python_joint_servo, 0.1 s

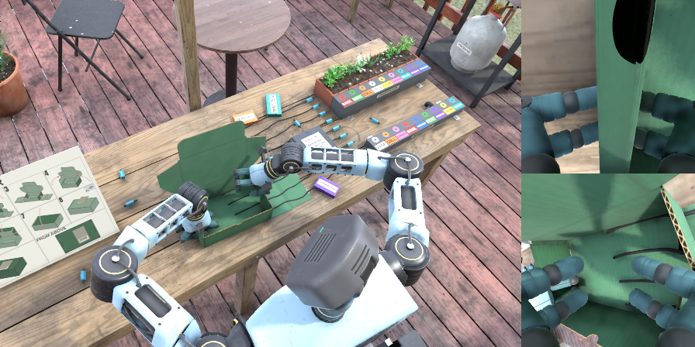R joints 81 47 -90 103 -94 47 -19, 531 -58 81, 30 54 -78, -18 -78 -61, 39, tips 19 -28 112, 19 27 112, -19 28 112, -19 -28 112. L joints 94 31 -112 93 -87 70 -29, 484 116 1, 1 0 -100, 1 -100 0, 4, tips 19 11 106, 19 -9 104, -19 -9 104, -19 11 105. Torso joints 627. Base. Camera -77 274 1171, 48 -31 -82, -46 -88 7
right.servo_j([1.418, 0.814, -1.577, 1.797, -1.633, 0.813, -0.327])
right.gripper.move(0.039)
right.move_thumb(0.019, -0.028, 0.112)
right.move_index(0.019, 0.027, 0.112)
right.move_middle(-0.019, 0.028, 0.112)
right.move_ring(-0.019, -0.028, 0.112)
left.servo_j([1.642, 0.535, -1.950, 1.618, -1.526, 1.219, -0.498])
left.gripper.move(0.004)
left.move_thumb(0.019, 0.011, 0.106)
left.move_index(0.019, -0.009, 0.104)
left.move_middle(-0.019, -0.009, 0.104)
left.move_ring(-0.019, 0.011, 0.105)
torso.move(0.627)
base.move(0.000, 0.000, 0.000)

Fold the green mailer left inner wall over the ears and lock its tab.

right.servo_j([1.412, 0.817, -1.577, 1.797, -1.635, 0.800, -0.326])
right.move_index(0.019, 0.028, 0.112)
right.move_middle(-0.019, 0.029, 0.112)
left.servo_j([1.623, 0.519, -1.961, 1.599, -1.536, 1.208, -0.418])
left.gripper.move(0.000)
left.move_thumb(0.019, 0.010, 0.105)
left.move_index(0.019, -0.006, 0.104)
left.move_middle(-0.019, -0.006, 0.104)
left.move_ring(-0.019, 0.006, 0.103)
torso.move(0.626)
